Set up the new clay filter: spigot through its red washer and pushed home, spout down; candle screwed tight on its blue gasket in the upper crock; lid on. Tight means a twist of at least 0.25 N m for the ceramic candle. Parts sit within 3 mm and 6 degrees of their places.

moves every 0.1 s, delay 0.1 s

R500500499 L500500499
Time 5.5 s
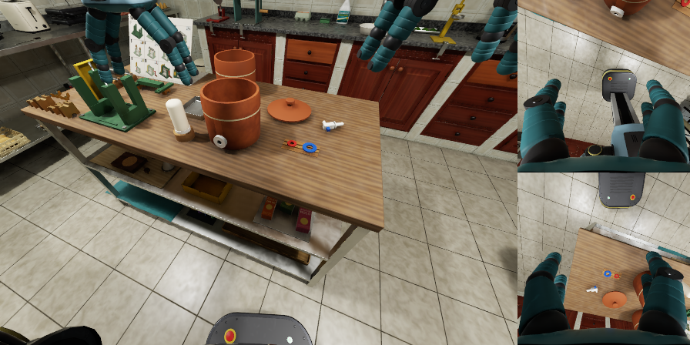C548 R547516307500600500400500505112t519434631i519566631m481566631r481434631e592498257 L454530334500600500600500495111t519566631i519434631m481434631r481566631e417497271

R500498499 L500498499
R500493499e499494501 L500493499e501494501
R500486499e500487501 L500486499e500487501
R500479498e500479501 L500478498e500478501
R500472498e499473501 L500472498e501474501
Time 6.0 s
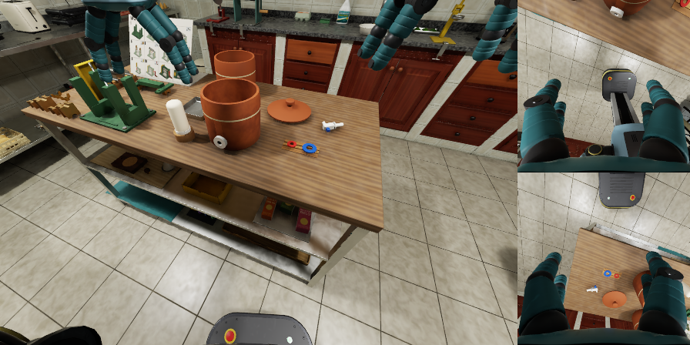C548 R547516307500600500400500505112t519434631i519566631m481566631r481434631e591498257 L454530334500600499600500495111t519566631i519434631m481434631r481566631e417497271

R500466498e496470501 L500465498e503471501
R500466499e496470501 L500466499e503471502
R500468499e498471501 L500469499e502472502
R500471499e499472501 L500471499e501472501
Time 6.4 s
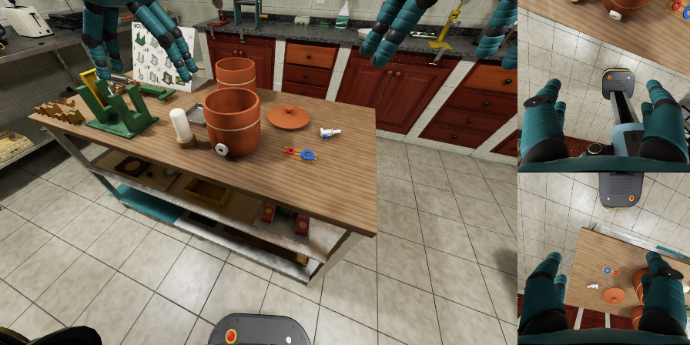C548 R547515307500600500400500505112t519434631i519566631m481566631r481434631e591498257 L454528334500600500600500495111t519566631i519434631m481434631r481566631e417497271

R500471499e499472501 L500471499e501472501
R500471499e499472501 L500471499e501472501
R500471498e499472501 L500471498e501472501
R500472498e500472501 L500471498e500472501
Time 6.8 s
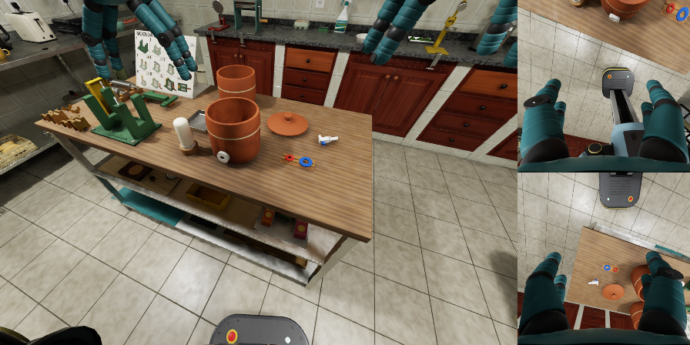C548 R547514307500600500400500505112t519434631i519566631m481566631r481434631e591498257 L454528334500600500600500495111t519566631i519434631m481434631r481566631e417497271

R500472498e500472501 L500472499e500472501
R500472499e500472501 L500472499e500472501
R500472499e500472501 L500472499e500472501
R500471499e499471501 L500471499e501472501
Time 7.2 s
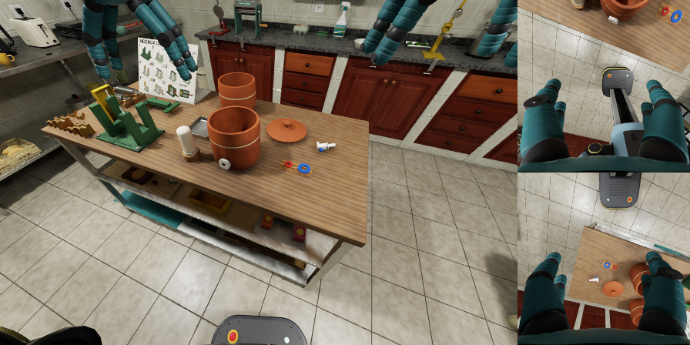C548 R547514307500600500400500505112t519434631i519566631m481566631r481434631e591498257 L454528334500600500600500495111t519566631i519434631m481434631r481566631e417497271

R500472499e500472501 L499472499e500472501
R500474498e501472501 L500474498e499472501
R500479498e503475501 L500479498e498474500
Re502483501 L500486498e498482500
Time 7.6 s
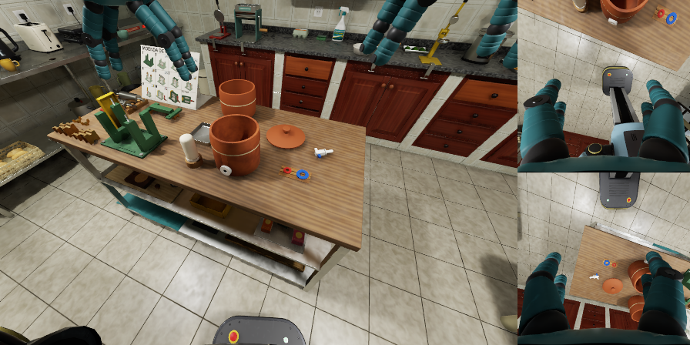C548 R547515307500600500400500505112t519434631i519566631m481566631r481434631e591498257 L454529334500600499600500495111t519566631i519434631m481434631r481566631e417497271

R500493499
hold
hold
hold
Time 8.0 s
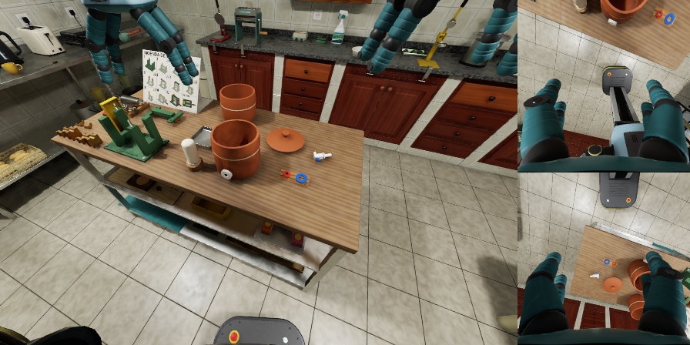C548 R547516307500600500400500505112t519434631i519566631m481566631r481434631e592498257 L454530334500600500600500495111t519566631i519434631m481434631r481566631e416497271

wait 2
L502500499500500498500
L507502500501499495500
L516505502501498490500e497502501
L525507503502496484500e495502501
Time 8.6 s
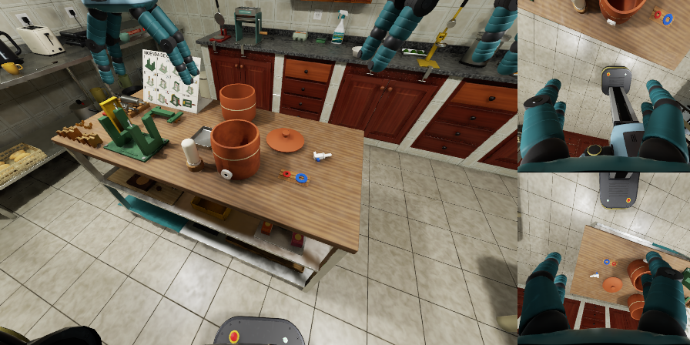C548 R547516307500600500400500505112t519434631i519566631m481566631r481434631e592498257 L455530334501600500600498495111t519566631i519434631m481434631r481566631e416498271

L536507504501493477500e493503500
L545505504501490471500e490505500
L554500504499486464500e487507500
L560493505496481457500e484508500
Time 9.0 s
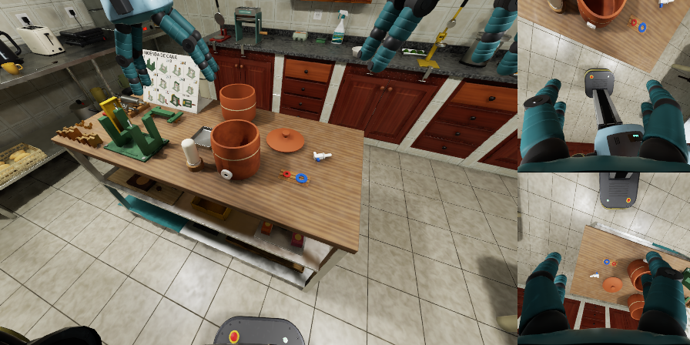C548 R547516307500600500400500505112t519434631i519566631m481566631r481434631e592498257 L465533335522598502598478501111t519566631i519434631m481434631r481566631e414498271

L563484506492476451500e482510499
L561473510486470446500e480511499
L554462516480464442500e478513498
L541455524473459439500e476514498
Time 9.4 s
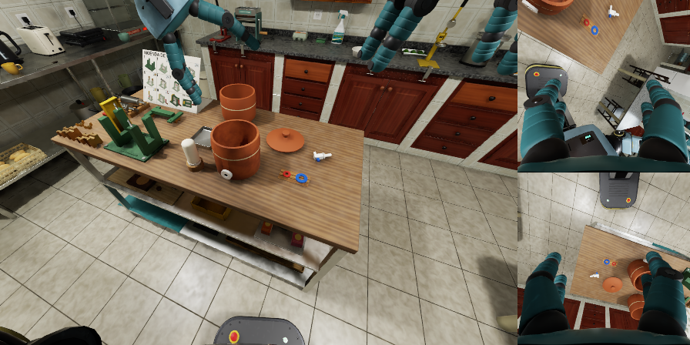C548 R547516307500600500400500505112t519434631i519566631m481566631r481434631e592498257 L486529338564576506573437525111t519566631i519434631m481434631r481566631e410501270

L523453535465453437500e475516497
L499458547458449436500e474518497
L468466563457445437500e473521496
L433481576460440441500e471523495
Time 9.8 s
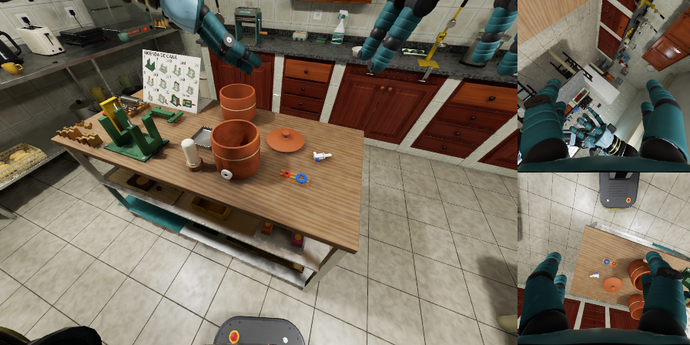C548 R547516307500600500400500505112t519434631i519566631m481566631r481434631e592498257 L497514348592528528501427569111t519566631i519434631m481434631r481566631e403505269

L401504580461435449500
L379535571458432458500e470528494
L370569550451433466500e471530493
L373598520444437473500e473530492
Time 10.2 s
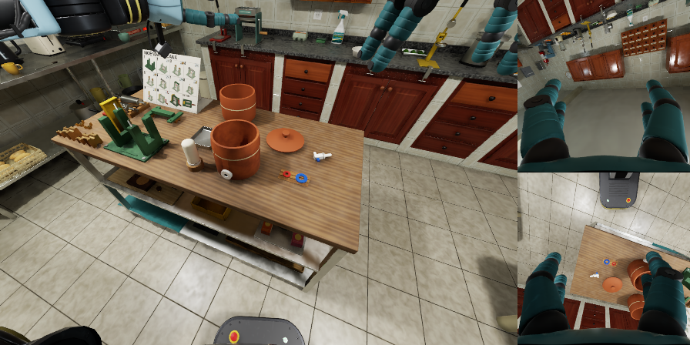C548 R547516307500600500400500505112t519434631i519566631m481566631r481434631e592498257 L472510374563502578423483562111t519566631i519434631m481434631r481566631e394512267

L386620487437443479500e476529491
L391624460435451490500e478530491
L385606452441465505500e479532490
L376579454450482518500
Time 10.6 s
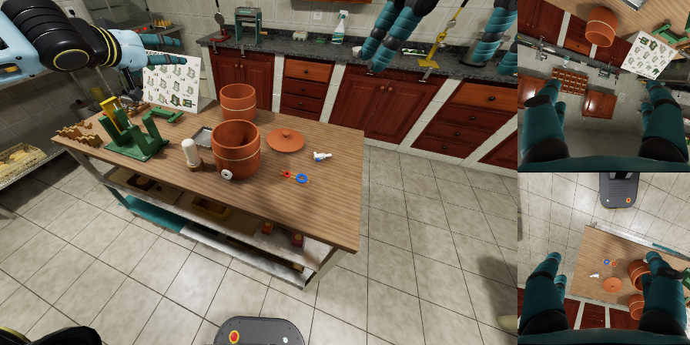C548 R547516307500600500400500505112t519434631i519566631m481566631r481434631e592498257 L432544377511547587404526498111t519566631i519434631m481434631r481566631e385522264

L375559457456496522500
L382549455460505520500
L396545449462510514500
L411542444464513509500
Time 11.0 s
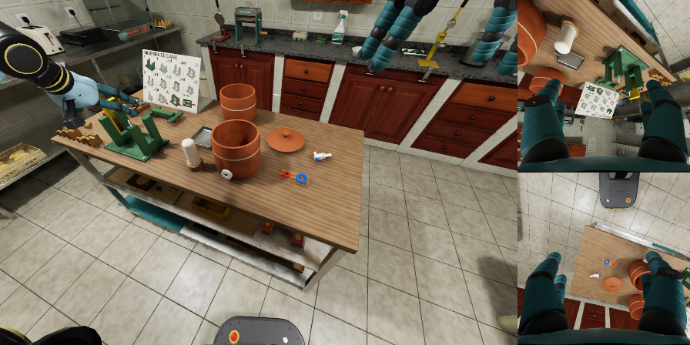C548 R547516307500600500400500505112t519434631i519566631m481566631r481434631e592498257 L393568363488583554403500478111t519566631i519434631m481434631r481566631e379532260

R501500498 L426538441467515503500
L440535441471516499500
L452530444475515495500
L463526450479513494500
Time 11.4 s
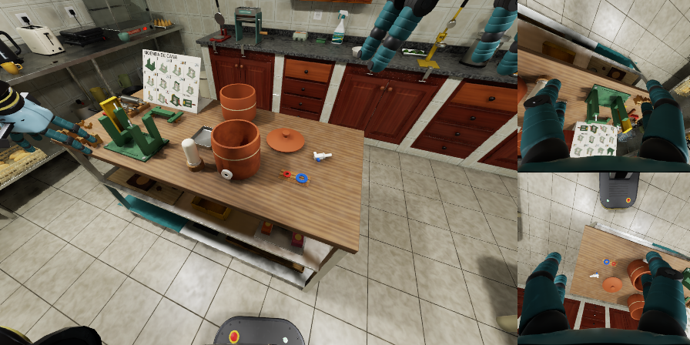C548 R547516307500600500400500505112t519434631i519566631m481566631r481434631e592498257 L366581345488596524401489496111t519566631i519434631m481434631r481566631e376539256

L473520457483511493500
L481515466487509494500
L488510475491507495500
L493506484
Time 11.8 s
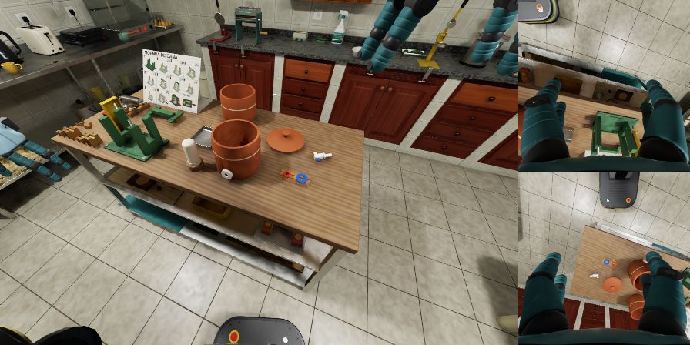C548 R547516307500600500400500505112t519434631i519566631m481566631r481434631e592498257 L356588331498600505401497511111t519566631i519434631m481434631r481566631e375544254

L497502491497502499500
hold
hold
hold
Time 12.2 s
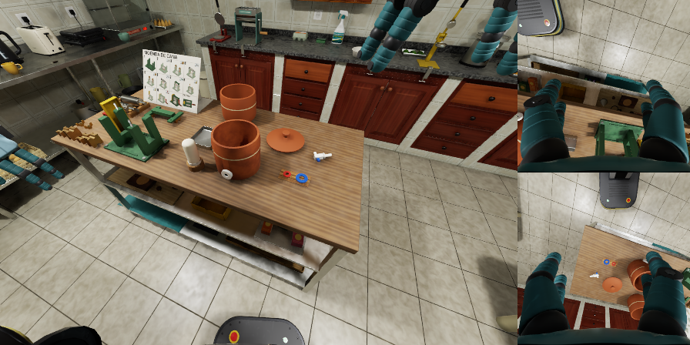C548 R547516307500600500400500505112t519434631i519566631m481566631r481434631e592498257 L354590327500600500401500515111t519566631i519434631m481434631r481566631e374545253

hold
hold
hold
L502498498
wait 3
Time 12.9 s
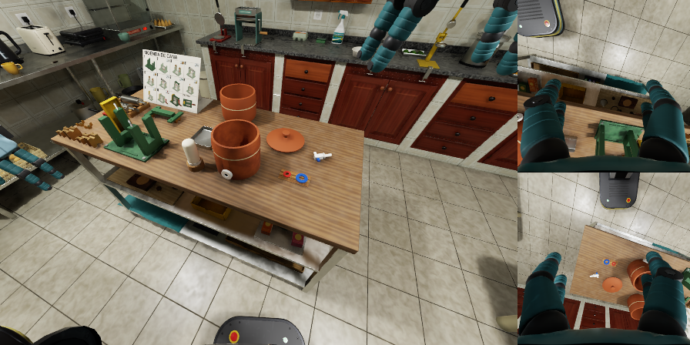C548 R547516307500600500400500505112t519434631i519566631m481566631r481434631e592498257 L354590327500600500401500515111t519566631i519434631m481434631r481566631e374545253

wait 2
R502499498501498503500
R502499498502496506500e505499492
R502498498504494510500e508498485
R502497498506492513500e511498478
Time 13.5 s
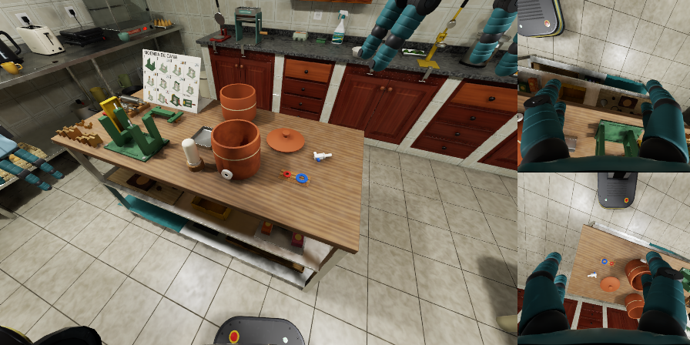C548 R547516307496600501400496503112t519434631i519566631m481566631r481434631e593499256 L354590327500600500401500515111t519566631i519434631m481434631r481566631e374545253

R502495497509490518500e514500472
R502492498512488522500e518502467 L501499498
R503488499515487527500e522506461
R504483500520486532500e525510457
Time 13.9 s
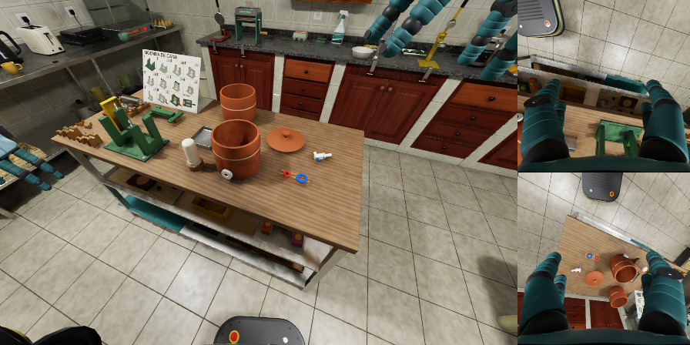C548 R547514307476597509403477490112t519434631i519566631m481566631r481434631e597498248 L354590327500600500401500515111t519566631i519434631m481434631r481566631e374545253

R506477501525486537500e528516454
R509469503531487541500e530523452
R514461505536490544500e531530453
R522454508541495547500e532539455
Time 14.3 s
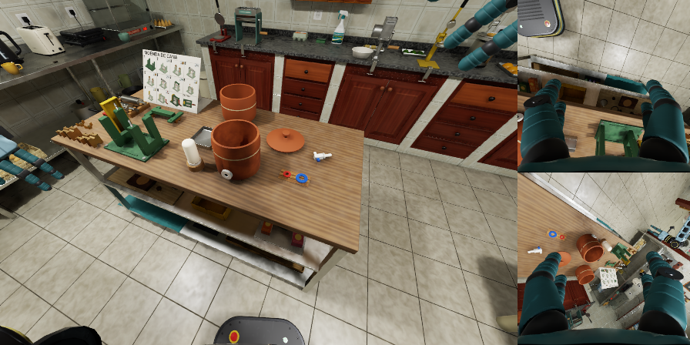C548 R547507309438574526422448465112t519434631i519566631m481566631r481434631e606502234 L354590327500600500401500515111t519566631i519434631m481434631r481566631e374545253

R532449511544501550500e532546460
R543449514544508551500e531553467
R553455519541515551500e530559476
R559466525535522550500e528563488
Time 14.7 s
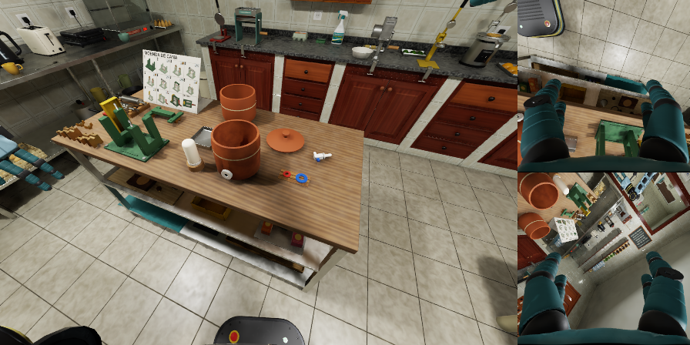C548 R556490313414514549454438437112t519434631i519566631m481566631r481434631e615516221 L354590327500600500401500515111t519566631i519434631m481434631r481566631e374545254

R560480532526526548500e525564501
R551496540514528543500e522563516
R532515548500527536500e518557531
R501534554486521524500e514549546
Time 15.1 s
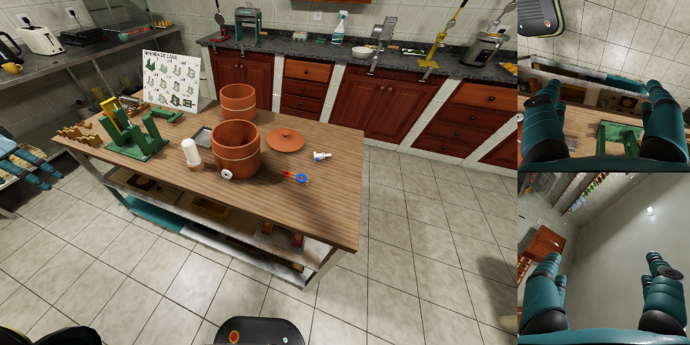C548 R575481324438457565468438429112t519434631i519566631m481566631r481434631e623535219 L354590327500600500401500515111t519566631i519434631m481434631r481566631e374545254

R461553553474512508500e507539559
R420568541467501490500e501524567 Le501499500
R384582516464487471500e494508569 Le501499500
R363595483466474453500e487490565
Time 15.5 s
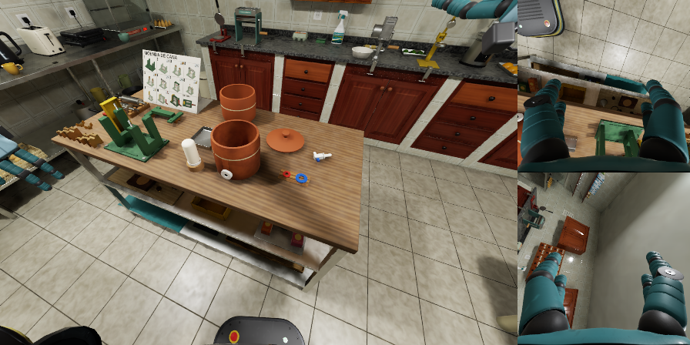C548 R565498341452470583467419452112t519434631i519566631m481566631r481434631e627549235 L354590327500600500401500515111t519566631i519434631m481434631r481566631e374545253

R368609454468465440500e484479559
R409620445468466435500e483473546
R472624458465476437500e487477530
R532620478463490444500e493486514
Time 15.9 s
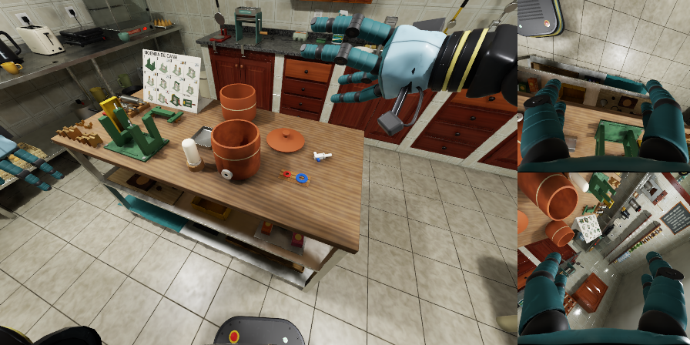C548 R527534330430535563434435463112t519434631i519566631m481566631r481434631e624545253 L354590327500600500401500515111t519566631i519434631m481434631r481566631e374545253

R572610490462502452500e498495503
R591596492462509458500e501500498
R594580487464512463500e501502498
R587565480467512468500e502502496
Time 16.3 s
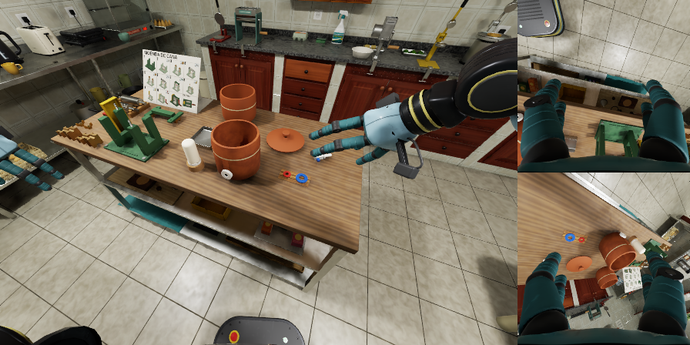C548 R547570326462585537408466483112t519434631i519566631m481566631r481434631e622543255 L354590327500600500401500515111t519566631i519434631m481434631r481566631e374545253

R576550476471511473500
R563538476476509478500
R550527478481507483500
R536518483486506487500
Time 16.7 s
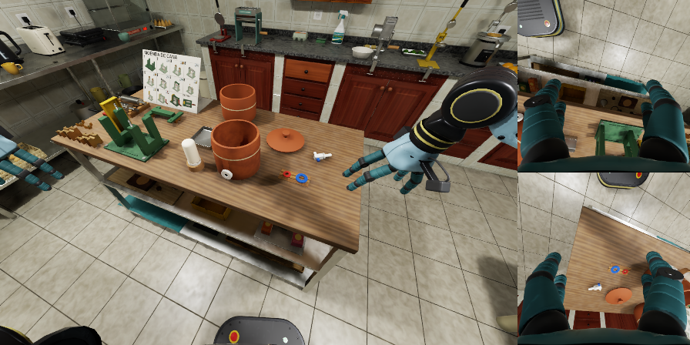C548 R571586318490599510400490500112t519434631i519566631m481566631r481434631e623544253 L354590327500600500401500515111t519566631i519434631m481434631r481566631e374545253

R522510489491504492500
hold
R505502498
hold
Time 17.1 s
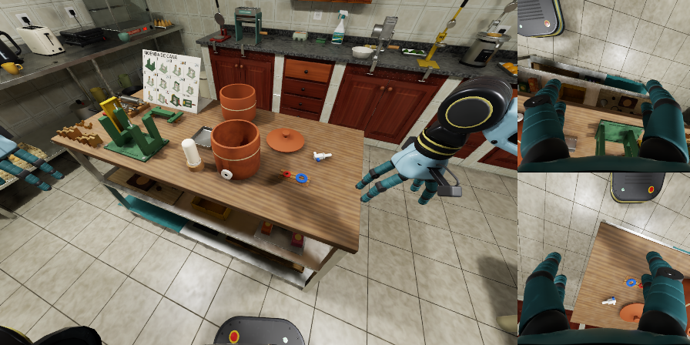C548 R578590314499600500400499504112t519434631i519566631m481566631r481434631e623545253 L354590327500600500401500515111t519566631i519434631m481434631r481566631e374545253

hold
hold
hold
hold
R501499498
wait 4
B500500497
R501500499 B501501491
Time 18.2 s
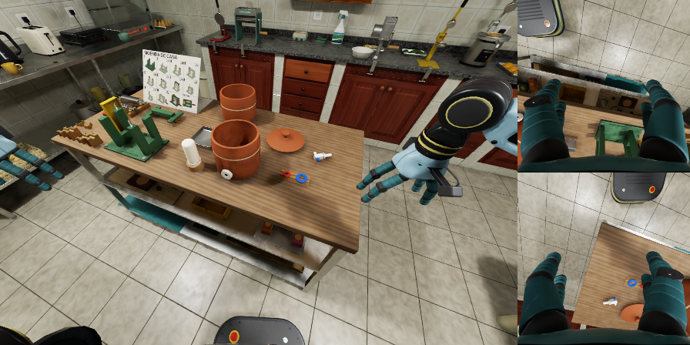C548 R578590314500600500400500505112t519434631i519566631m481566631r481434631e623545253 L354590327500600500401500515111t519566631i519434631m481434631r481566631e374545253

B502501482
B503502474
B504502466
B504503458
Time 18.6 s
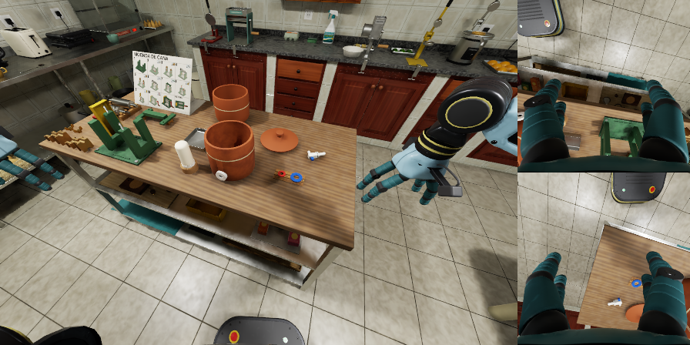C548 R579590314500600500400500505112t519434631i519566631m481566631r481434631e624545253 L354590327500600500401500515111t519566631i519434631m481434631r481566631e374545253

B505503451
B506504445
B507504439
B507504433
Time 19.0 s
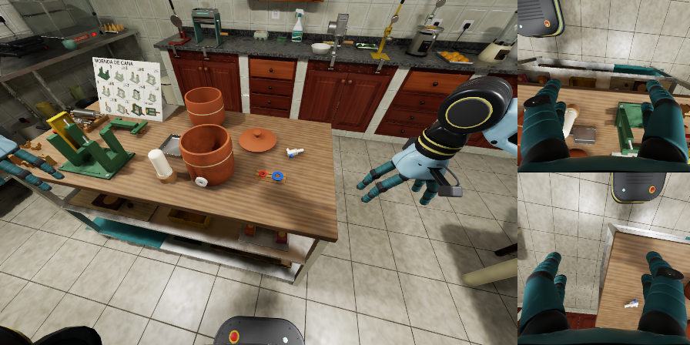C548 R579590314500600500400500505112t519434631i519566631m481566631r481434631e623545253 L354590327500600500401500515111t519566631i519434631m481434631r481566631e374545253

B508504428
B508505424
B509505420
B509505417
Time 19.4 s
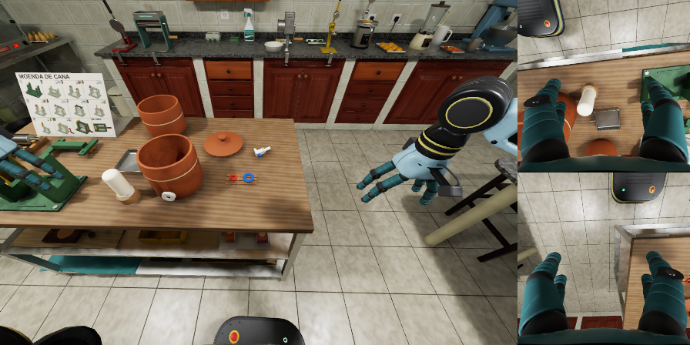C548 R579590314500600500400500505112t519434631i519566631m481566631r481434631e623545253 L354590327500600500401500515111t519566631i519434631m481434631r481566631e374545253

B509505416
B509506415
B509506415
B509505415
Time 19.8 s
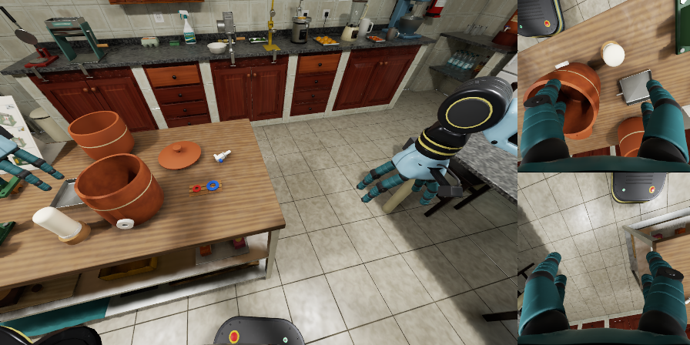C548 R579590314500600500400500505112t519434631i519566631m481566631r481434631e623545253 L354590327500600500401500515111t519566631i519434631m481434631r481566631e374545253

B509505416
B509505419
B509505422
B508505426
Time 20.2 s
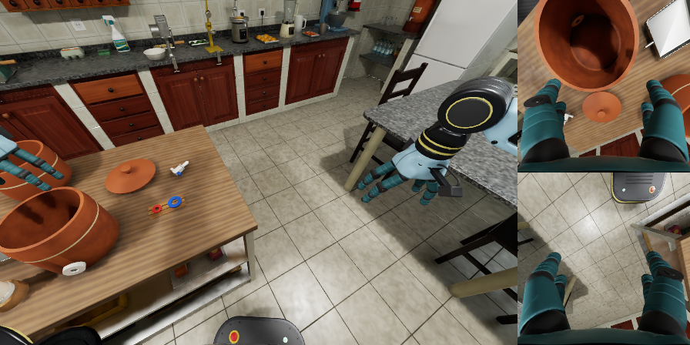C548 R578590314500600500400500505112t519434631i519566631m481566631r481434631e623545253 L354590327500600500401500515111t519566631i519434631m481434631r481566631e374545253

B507505430
B507504435
B507503441
B506503447
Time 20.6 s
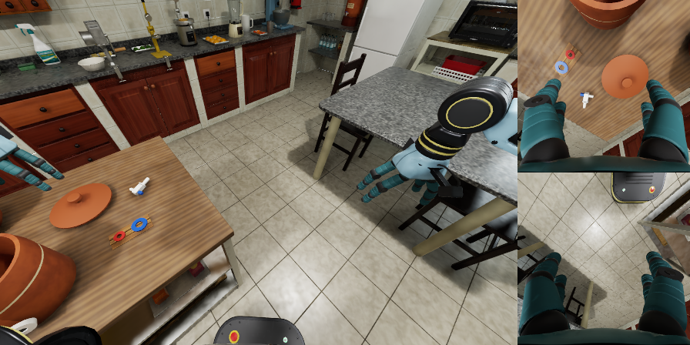C548 R579590314500600500400500505112t519434631i519566631m481566631r481434631e624545253 L354590327500600500401500515111t519566631i519434631m481434631r481566631e374545253

B505503454
B504503461
B503502469
B502502477
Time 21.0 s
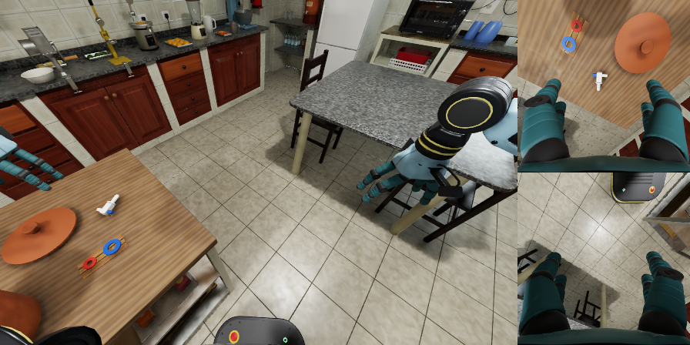C548 R578590314500600500400500505112t519434631i519566631m481566631r481434631e623545252 L354590327500600500401500515111t519566631i519434631m481434631r481566631e374545253

B501501486
B501500494
hold
hold
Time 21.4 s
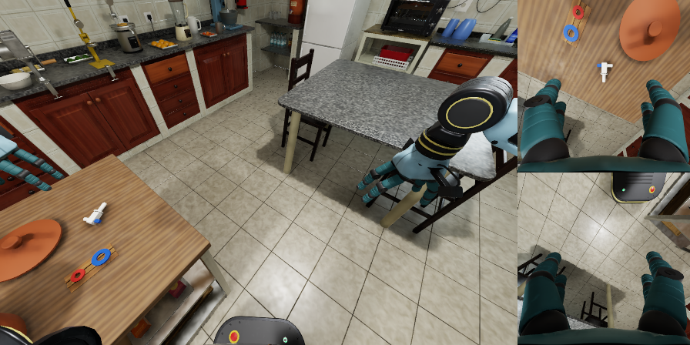C548 R579590314500600500400500505112t519434631i519566631m481566631r481434631e623545253 L354590327500600500401500515111t519566631i519434631m481434631r481566631e374545253

hold
hold
L501510499t500489500i500511500m500511500r500489500
L501523499t500488500i500512500m500512500r500488500
L500541500t500489500i500511500m500511500r500489500
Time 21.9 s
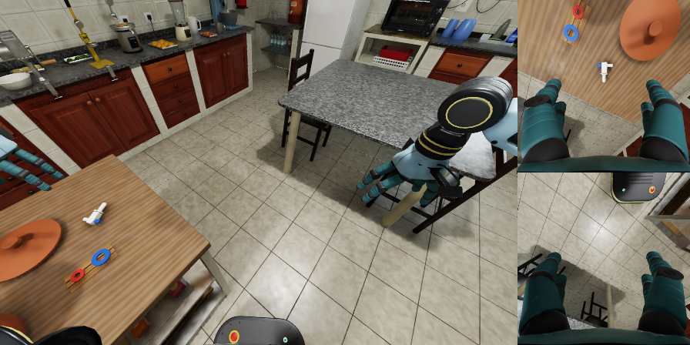C548 R579590314500600500400500505112t519434631i519566631m481566631r481434631e623545253 L354590327500600500401500515111t519564631i519436631m481436631r481564631e374545253

Re500500502 L500555501t500489499i500510499m500510499r500490499e499514501
L499564501t500489500i500511500m500511500r500489500e499514503
L499569501t500489500i500511500m500511500r500489500e500514506
L499569500t500488500i500512500m500512500r500488500e501512509
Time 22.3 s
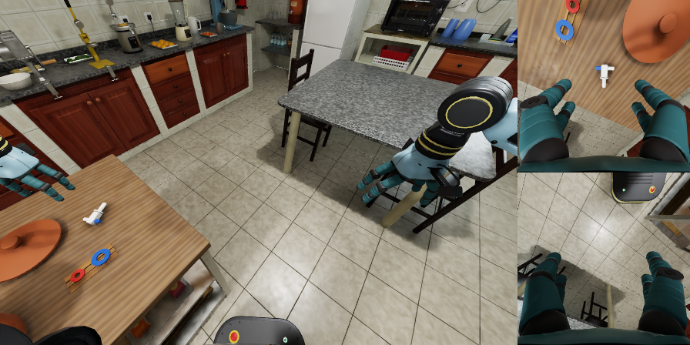C548 R578590314500600500400500505112t519434631i519566631m481566631r481434631e623545253 L354606328500600499401500515081t519548631i519450631m481450631r481550631e374549254

Re501502501 L500568500t500488500i500511500m500511500r500489500e503512513
L500559500t500490500i500511500m500511500r500489500
L500547500501501500500t500495500i500505500m500505500r500495500
L500529499t500497500i500505500m500505500r500495500
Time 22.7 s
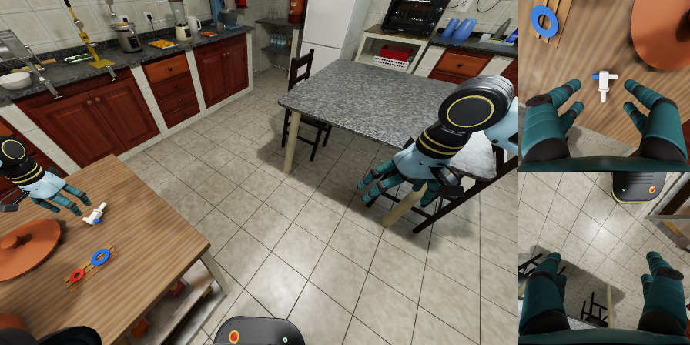C548 R579590314500600500400500505112t519434631i519566631m481566631r481434631e623545253 L354627328500600499401500515055t519534631i519463631m481463631r481537631e375552257

L500514499t500497499i500504499m500504499r500496499
Lt500489498i500517497m500517497r500483497
Lt500496499i500506499m500506499r500494499
Lt500503501i500499501m500499501r500501501
